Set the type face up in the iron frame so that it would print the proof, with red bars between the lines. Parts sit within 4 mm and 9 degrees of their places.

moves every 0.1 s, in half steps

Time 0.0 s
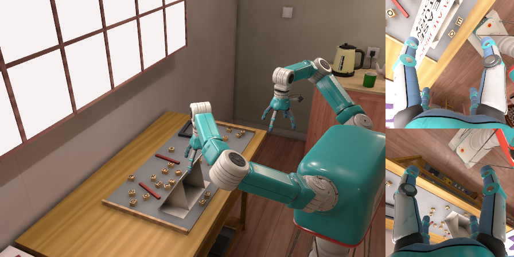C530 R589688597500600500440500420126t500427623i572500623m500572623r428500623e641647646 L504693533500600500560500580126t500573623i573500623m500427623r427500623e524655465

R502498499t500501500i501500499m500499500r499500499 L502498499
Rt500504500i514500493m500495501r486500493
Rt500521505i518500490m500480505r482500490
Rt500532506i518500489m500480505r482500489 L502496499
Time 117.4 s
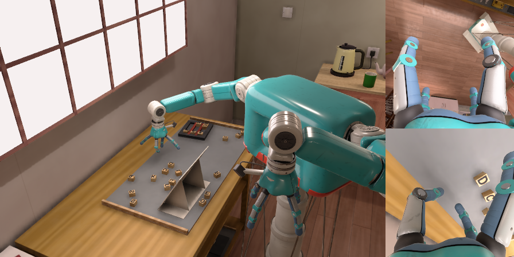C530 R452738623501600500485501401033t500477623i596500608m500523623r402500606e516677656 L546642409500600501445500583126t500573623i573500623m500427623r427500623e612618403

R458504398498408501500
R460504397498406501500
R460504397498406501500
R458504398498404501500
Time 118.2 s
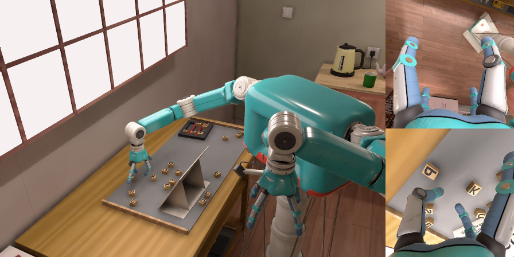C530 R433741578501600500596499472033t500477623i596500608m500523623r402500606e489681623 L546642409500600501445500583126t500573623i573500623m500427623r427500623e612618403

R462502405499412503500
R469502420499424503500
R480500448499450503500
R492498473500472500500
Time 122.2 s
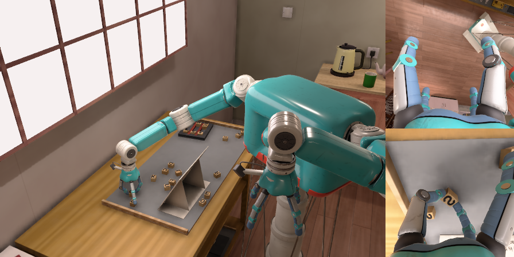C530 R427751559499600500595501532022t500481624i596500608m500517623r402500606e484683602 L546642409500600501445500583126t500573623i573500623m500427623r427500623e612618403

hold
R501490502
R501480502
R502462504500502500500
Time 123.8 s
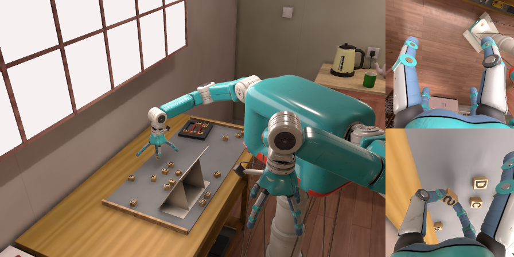C530 R453741619494600501521503402022t500481623i596500608m500517623r402500606e514677655 L546642409500600501445500583126t500573623i573500623m500427623r427500623e612618403

R553498617496592502500e585488553
R551498617495594503500e585492544
R551500617495594504500e588498536
R550498616495592504500
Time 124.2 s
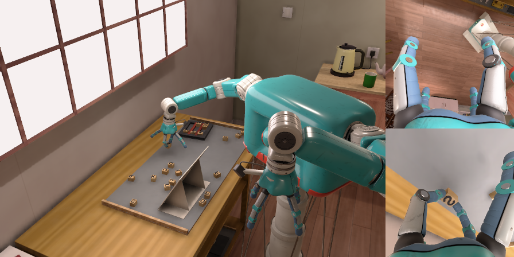C530 R464741645492600502452498412022t500481623i596500608m500517623r402500606e533675665 L546642409500600501445500583126t500573623i573500623m500427623r427500623e612618403

R551498617495594503500
R551500617495594503500
R553500617494594505500
R551498613494592505500
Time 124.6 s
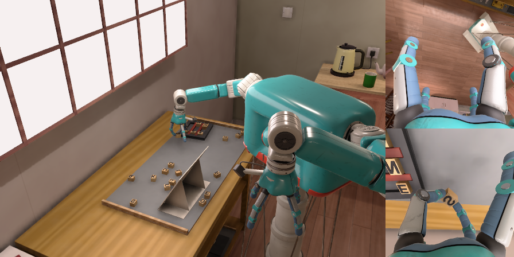C530 R473741667491600503410493458022t500481623i596500608m500517623r402500606e550676668 L546642409500600501445500583126t500573623i573500623m500427623r427500623e612618403

R549498614494592505500
R546498607494584505500
R541498591494574505500
R527498562495550504500
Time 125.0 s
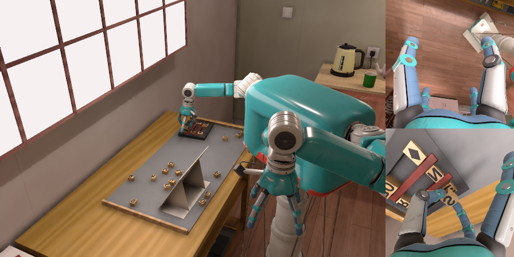C530 R484741692489599504404488526022t500481623i596500608m500517623r402500606e558678668 L546642409500600501445500583126t500573623i573500623m500427623r427500623e612618403

R513500532498524501500
R503498512500510500500
hold
hold
R502498499
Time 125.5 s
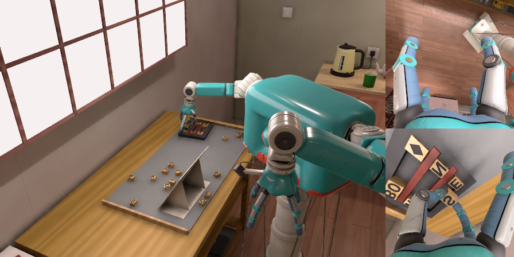C530 R485741695489599504406488533022t500481623i596500608m500517623r402500606e559678668 L546642409500600501445500583126t500573623i573500623m500427623r427500623e612618403

hold
R500502500499498498500
R500504500501496497500
R502504499501496497500
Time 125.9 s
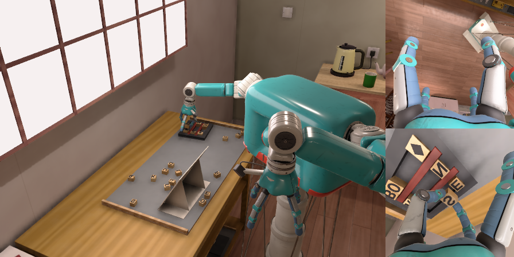C530 R485742695490599504406489531022t500481623i596500608m500517623r402500606e558678668 L546642409500600501445500583126t500573623i573500623m500427623r427500623e612618403

R502504499501498497500
R502510499499498498500
R500516500
R501516502
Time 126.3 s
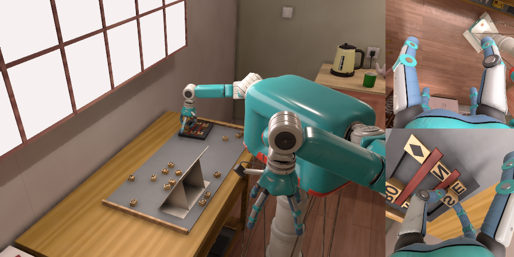C530 R485745694491600504405490530022t500481623i596500608m500517623r402500606e557679667 L546642409500600501445500583126t500573623i573500623m500427623r427500623e612618403

R501510502
R502504499
R502502499
R500502500498500496500
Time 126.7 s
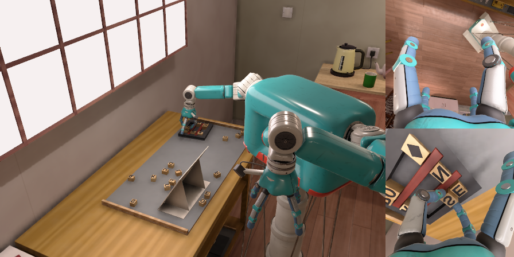C530 R486747694491600503405490530022t500481623i596500608m500517623r402500606e557680667 L546642409500600501445500583126t500573623i573500623m500427623r427500623e612618403

R500504500497500493500
R497506499497500488500
R495506498496500486500
R496504497497500488500
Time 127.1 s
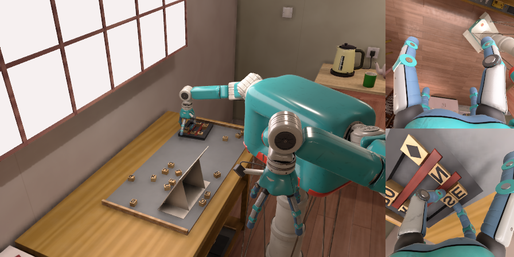C530 R485748694500600501405500530022t500481623i596500608m500517623r402500606e552680667 L546642409500600501445500583126t500573623i573500623m500427623r427500623e612618403

R496502497497500493500
R499498498498500496500
R500498500499500498500
R500498500
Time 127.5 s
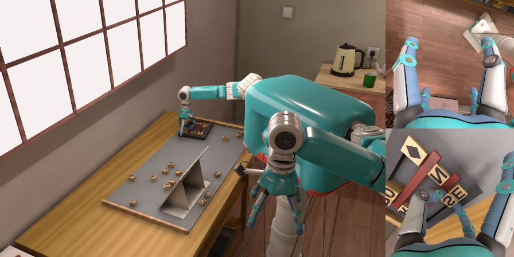C530 R485749694503600499405503530022t500481623i596500608m500517623r402500606e549680666 L546642409500600501445500583126t500573623i573500623m500427623r427500623e612618403

hold
hold
hold
hold
R499500498
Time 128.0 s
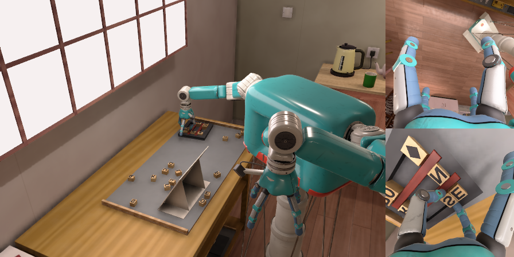C530 R485749694503600500405503530022t500481623i596500608m500517623r402500606e549680666 L546642409500600501445500583126t500573623i573500623m500427623r427500623e612618403

hold
hold
hold
Rt500492500m500508500
Rt500487499m500509499
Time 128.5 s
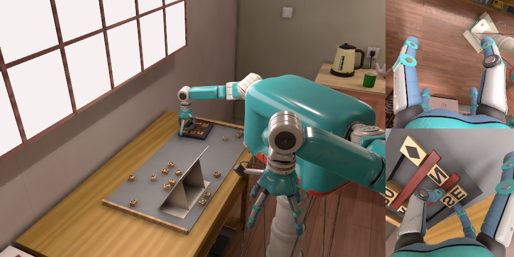C530 R484749694503600499405503530028t500478623i596500608m500519623r402500606e549680666 L546642409500600501445500583126t500573623i573500623m500427623r427500623e612618403

Rt500485499m500508499
Rt500497500m500504500
Rt500505501m500500501
Rt500508501
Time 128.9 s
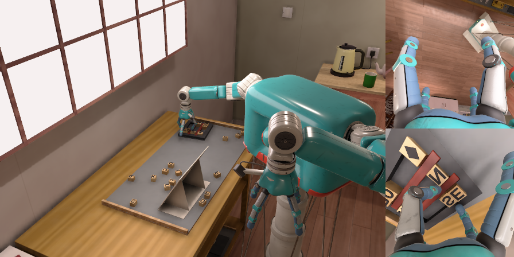C530 R484749694503600499405503530039t500472623i596500608m500525623r402500606e548680666 L546642409500600501445500583126t500573623i573500623m500427623r427500623e612618403

Rm500498501
Rt500503500
hold
hold
R502488499
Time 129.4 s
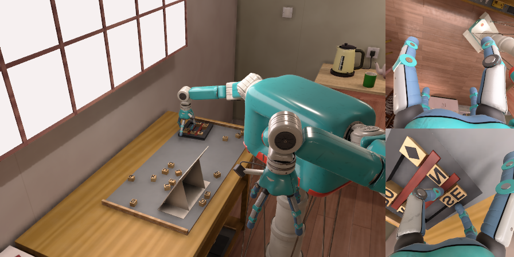C530 R484749694503600499405503530033t500477623i596500608m500523623r402500606e548680666 L546642409500600501445500583126t500573623i573500623m500427623r427500623e612618403

R501478497
R498468490500504500500
R492464477500508500500
R480474443500518500500
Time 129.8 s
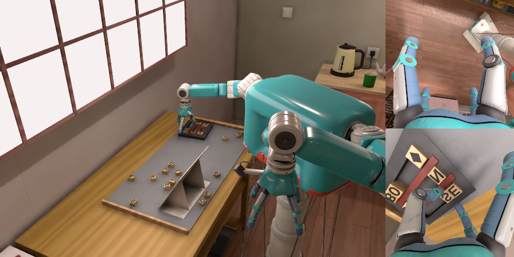C530 R484743691503600500406503533033t500477623i596500608m500523623r402500606e550678667 L546642409500600501445500583126t500573623i573500623m500427623r427500623e612618403

R469490411500528500500
R461498390500534500500
R455498382500538500500
R455498377500540500500
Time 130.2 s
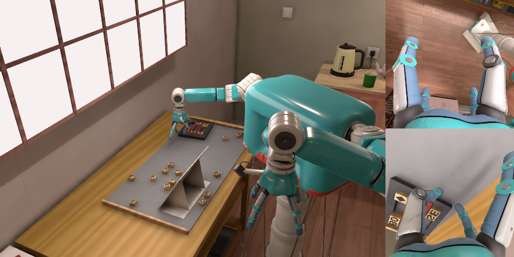C530 R477742672502600500414502552033t500477623i596500608m500523623r402500606e547684664 L546642409500600501445500583126t500573623i573500623m500427623r427500623e612618403

R457500377500540500500
R457500377500540500500
R455498377500540500500
R456498379500538500500
